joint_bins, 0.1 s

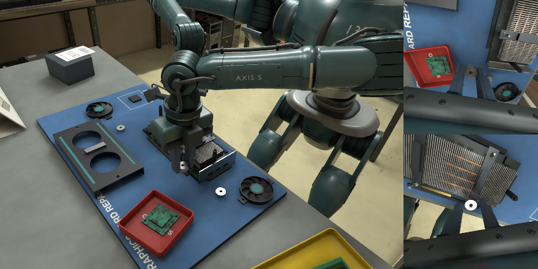R joints 101 56 -101 124 -86 86 37, 372 -212 76, -1 -1 -100, 50 -87 0, 34. L joints 106 -6 -114 56 118 -80 137, 528 -53 99, 0 1 -100, -99 16 0, 21. Torso joints 300. Base. Camera 833 283 544, -57 -53 -63, -71 70 5

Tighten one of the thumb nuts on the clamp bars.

125 128 131 128 127 129 82 78 128 128 128 128 128 128 128 0 128 128 128 128
